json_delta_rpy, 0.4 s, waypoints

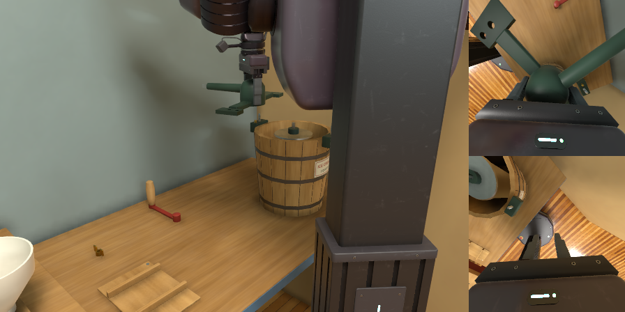R 334 -179 390, -1 0 -100, 4 -100 0, 30. L 409 157 367, -1 0 -100, 97 23 -1, 72. Base. Camera -641 237 573, 94 -2 -34, -3 -100 -2

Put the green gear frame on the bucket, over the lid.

{"right": {"position": {"x": -0.2, "y": -0.1, "z": 0.0}, "rotation": {"roll": 0.2, "pitch": -0.1, "yaw": -0.1}}, "left": {"position": {"x": 51.5, "y": -56.4, "z": 31.4}, "rotation": {"roll": 0.1, "pitch": -0.5, "yaw": -44.8}, "grip": 0.53}}
